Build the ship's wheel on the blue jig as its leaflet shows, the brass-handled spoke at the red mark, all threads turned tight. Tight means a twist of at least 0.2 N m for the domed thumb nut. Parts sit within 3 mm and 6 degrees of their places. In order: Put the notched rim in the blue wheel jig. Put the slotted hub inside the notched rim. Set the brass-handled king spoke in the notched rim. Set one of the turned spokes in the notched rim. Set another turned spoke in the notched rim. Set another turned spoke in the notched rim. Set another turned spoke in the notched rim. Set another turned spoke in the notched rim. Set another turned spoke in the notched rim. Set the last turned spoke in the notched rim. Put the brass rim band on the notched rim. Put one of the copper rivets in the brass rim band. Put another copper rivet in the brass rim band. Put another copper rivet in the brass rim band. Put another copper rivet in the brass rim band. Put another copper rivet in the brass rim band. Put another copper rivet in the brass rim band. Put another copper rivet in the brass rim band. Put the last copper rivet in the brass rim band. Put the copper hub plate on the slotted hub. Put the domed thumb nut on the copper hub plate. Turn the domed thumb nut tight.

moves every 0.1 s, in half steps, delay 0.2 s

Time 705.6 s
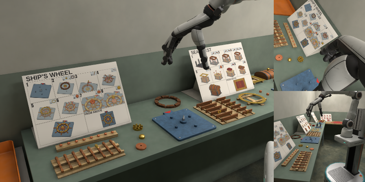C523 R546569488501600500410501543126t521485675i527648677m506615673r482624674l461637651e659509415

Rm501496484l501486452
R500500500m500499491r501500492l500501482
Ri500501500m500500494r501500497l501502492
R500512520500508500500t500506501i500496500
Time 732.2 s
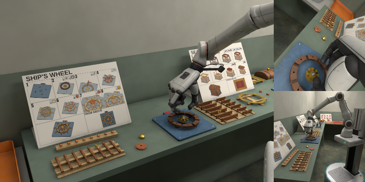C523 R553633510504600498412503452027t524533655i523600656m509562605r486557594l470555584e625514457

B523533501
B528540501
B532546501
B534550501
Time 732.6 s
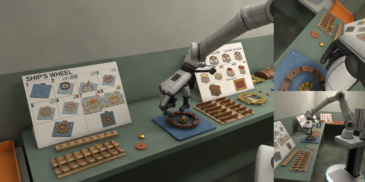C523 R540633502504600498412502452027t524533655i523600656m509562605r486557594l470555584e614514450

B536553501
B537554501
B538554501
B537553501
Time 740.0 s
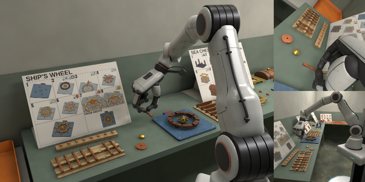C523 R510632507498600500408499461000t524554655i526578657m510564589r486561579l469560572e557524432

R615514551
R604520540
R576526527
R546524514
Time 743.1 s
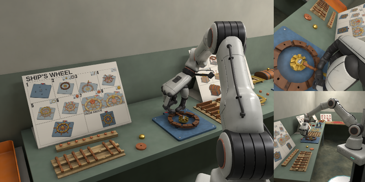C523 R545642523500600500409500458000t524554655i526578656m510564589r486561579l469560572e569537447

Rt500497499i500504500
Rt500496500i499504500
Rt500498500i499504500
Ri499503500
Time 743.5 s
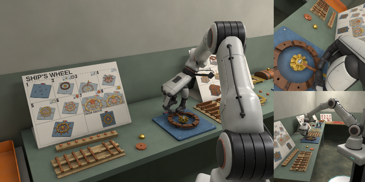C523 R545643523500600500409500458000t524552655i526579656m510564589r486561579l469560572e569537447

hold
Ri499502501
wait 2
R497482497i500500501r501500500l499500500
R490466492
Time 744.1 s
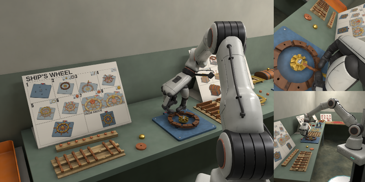C523 R545642523500600500409500458002t524550655i525583656m510564589r486561579l469560572e569537447

R464462470m500499506r500498505l501497503
R435470448m499499508l501499504
R411476431m499499508r499497510l501499506
R402482424m499501506l501499504
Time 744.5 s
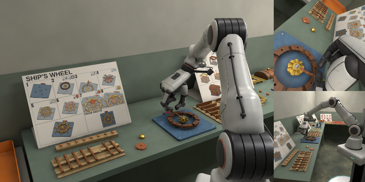C523 R542637521500600500409500458002t524550655i525583657m510563590r487561581l468559573e568533444

R397486419m500502505r500500505l502497505
R396490420499502503500m500501505r500500503l501498504
R398492421r500500503l501499504
R395494418
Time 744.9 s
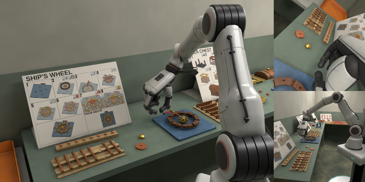C523 R523634507501600500409501458002t524550655i526584657m509563599r486558590l469557579e560523431

R397494419m500499502r500499502l500500502
R395496418
R395498418m500499502
R396500420m500500502
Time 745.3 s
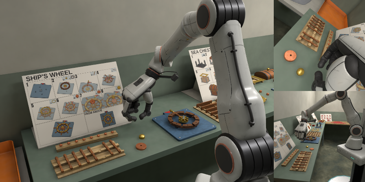C523 R498632487501600500409501459002t524550655i526584657m509563603r486557593l470555584e554517420

R396500420500502504500
R396502422
R395504418
R395506418
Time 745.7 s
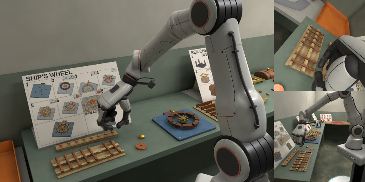C523 R475633469501600500409501459002t524550655i526584657m509562605r486557594l470555584e548514412

R398508421
R396510422500502504500
R400514425
R409520431
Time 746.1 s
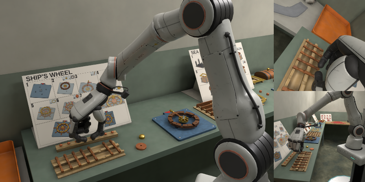C523 R455634454502600500409502459002t524550655i526584657m509562605r486557594l470555584e541515407

R433524449
R456528467
R480516485
hold
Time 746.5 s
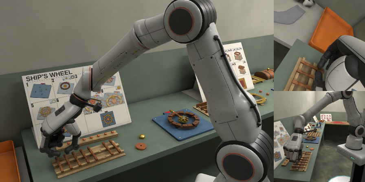C523 R433639437502600500408502460002t524550655i526584657m509562606r486557594l470555584e531518405

R501498502
hold
hold
hold
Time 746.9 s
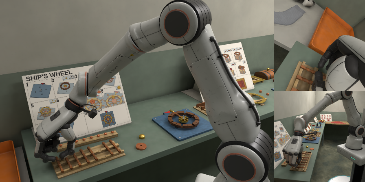C523 R430642434500600500408500460002t524550655i526584657m509562606r486557594l470555584e530519405

R503498501
R503498503
hold
hold
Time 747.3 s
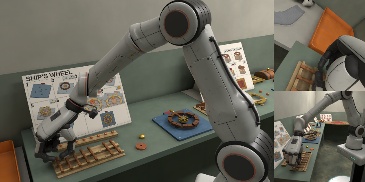C523 R430642435500600500408500460002t524550655i526584657m509562606r486557594l470555584e530519405

hold
R502500499
R502504499
R502510499
R502510499
R502508499
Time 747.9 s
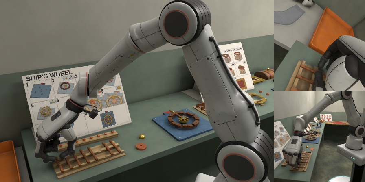C523 R430642435500600500408500460002t524550655i526584657m509562606r486557594l470555584e529519406

R502506499
R502508499
R503506501
R503502501
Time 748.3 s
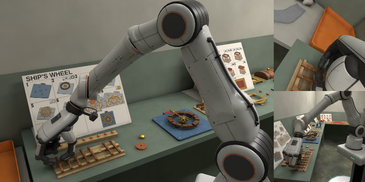C523 R430645435500600500408500460002t524550655i526584657m509562606r486557594l470555584e528520406

hold
hold
Rt500504500i500496500
Rt500505500i500494500
Rt500505500
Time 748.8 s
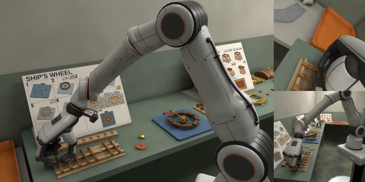C523 R430646435500600500408500460001t524550655i526584657m509562606r486557594l470555584e528520407

Rt500504500i501494499
Rt500504500i501495499
Rt500500499i500497498
R502500499t501502497i501496497m500500498r500501497l501501499
Rt501505496i501494496m500499495r500500496l501501496
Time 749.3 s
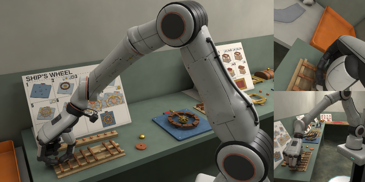C523 R430646435500600500408500460000t524555656i526578658m509562605r486557594l470555584e528520407

Rr500500496
Ri501494497m500500495r500500496l501501496
Rt501506497m500500495r500500496l501501497
R503490501r500500496l501501497
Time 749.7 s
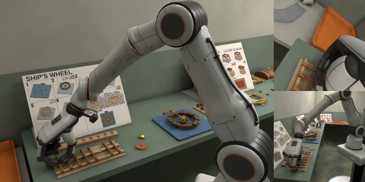C523 R430646435500600500408500460000t524554655i526578657m509561601r486557590l470556581e528520407

R504478500m500500496r500501496l500501497
R514460507500502500500m500500496r500501496l500500497
R527444516500504500500m500500496r500501496l500501497
R551438534500510500500m500500496r499501496l500501497
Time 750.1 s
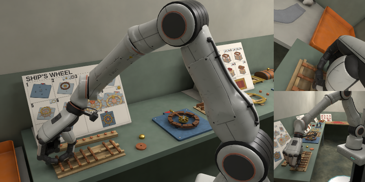C523 R430644435500600500408500460000t524554655i526578657m509561596r486557586l470558577e529519406

R579440552499514498500
R594450563499516498500m500502498r499502498l500501498
R602460570499518498500
R603470572499518498500
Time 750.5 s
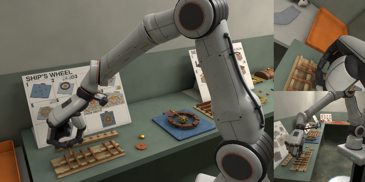C523 R441631442499600500406500467000t524554655i526578657m509562591r486558581l469559573e540514402

R605476571499518498500m500501499r500502499
R607482572500518496500
R608486574500518496500
R607490572500518496500
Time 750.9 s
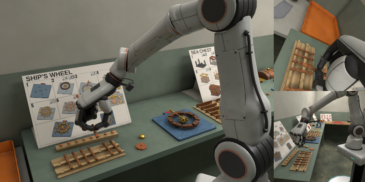C523 R463624458498600500402498480000t524554655i526578657m509564590r486560580l469559572e552510399

R607492572501518497500
R606494573501518497500
R608498574500518496500
R608502574500520496500
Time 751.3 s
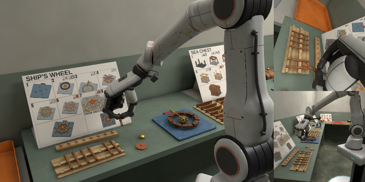C523 R486621474498600500400498494000t524554655i526578657m509564589r486561579l469559572e558509398

R606504575501520497500
R606506573501518497500
R608508574500518496500
R606512573500518496500
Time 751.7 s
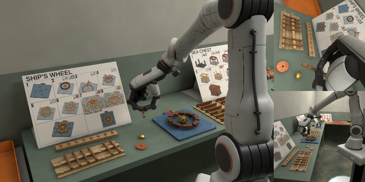C523 R509621490498600500400498508000t524554655i526578657m509564589r486561579l469559572e562510403

R606516573501518497500
R605522571501518497500
R602528570501518497500
R600538569501518497500
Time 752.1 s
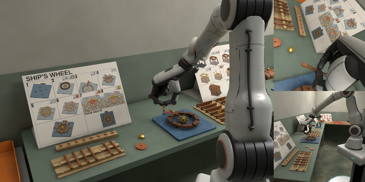C523 R529623505499600499402499521000t524554655i526578657m509564589r486561579l469559572e567513413

R592546562501518497500
R569550545503514497500
R541550527
R517536512504502498500
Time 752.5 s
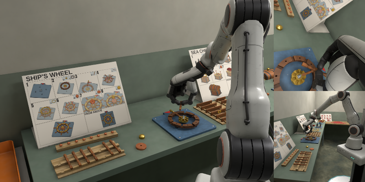C523 R553631522499600499406499535000t524554655i526578657m509564589r486561579l469559572e573519425

hold
R501502497
hold
hold
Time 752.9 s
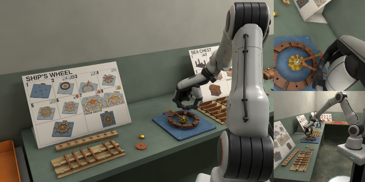C523 R559639526499600500408499538000t524554655i526578657m509564589r486561579l469559572e576522430

hold
R497498497
hold
R497498497
hold
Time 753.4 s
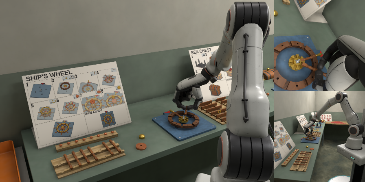C523 R559639525500600500407500538000t524554655i526578657m509564589r486561579l469559572e576522430

hold
R499500498
R500504500500502500500
R498506501
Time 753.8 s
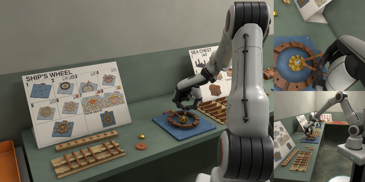C523 R559639525500600500407500538000t524554655i526578657m509564589r486561579l469559572e576522430

R496506500500502500500
R496504500
R497502499
R497502499
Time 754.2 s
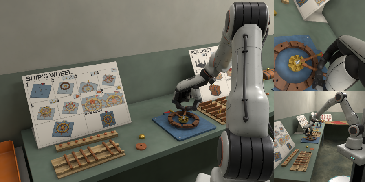C523 R558641526500600500408500539000t524554655i526578657m509564589r486561579l469559572e575522430

R497504499
R497504499
R499502498
R500500496
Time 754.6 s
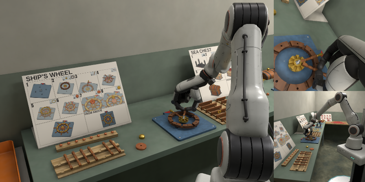C523 R558642526500600500408500539000t524554655i526578657m509564589r486561579l469559572e575523431

hold
hold
hold
Rt501504499i501497499
Rt500499500i500499500
